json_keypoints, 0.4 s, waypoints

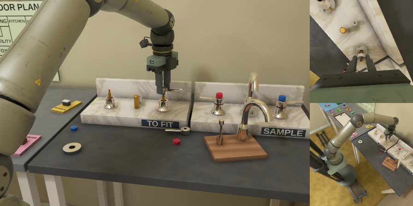R 668 -171 117, 1 0 -100, 88 -47 1, 27. Base. Camera -247 -346 460, 90 20 -39, 21 -98 -3
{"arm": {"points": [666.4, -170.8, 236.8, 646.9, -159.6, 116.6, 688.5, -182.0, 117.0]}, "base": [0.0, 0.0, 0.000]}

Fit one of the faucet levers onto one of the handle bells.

{"arm": {"points": [667.4, -171.1, 232.8, 658.8, -166.1, 112.8, 676.5, -175.4, 112.8]}, "base": [0.0, 0.1, 0.000]}
